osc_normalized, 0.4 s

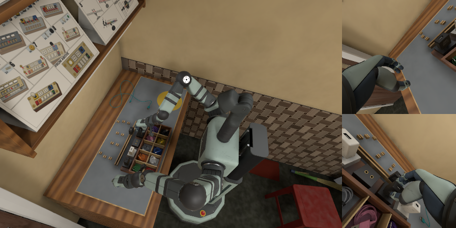R 517 -75 89, 4 3 -100, 99 -11 4, 16, tips 12 25 104, 20 53 105, 5 53 104, -8 36 47. L 500 290 160, 1 0 -100, -100 0 -1, 32, tips 13 -17 104, 20 -62 105, 5 -62 106, -8 -34 55. Base. Camera 292 559 1224, 4 -59 -81, -97 -21 10

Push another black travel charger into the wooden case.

[0.006, -0.002, 0.085, 0.000, 0.000, 0.000, 0.98, 0.000, 0.000, 0.000, 0.000, 0.000, 0.000, 0.000, 0.000, 0.000, 0.000, 0.000, 0.000, 0.007, 0.000, -0.004, 0.000, 0.000, 0.000, 0.19, 0.000, 0.000, 0.000, 0.000, 0.000, 0.000, 0.000, 0.000, 0.000, 0.000, 0.000, 0.000, 0.000, 0.000, 0.000]
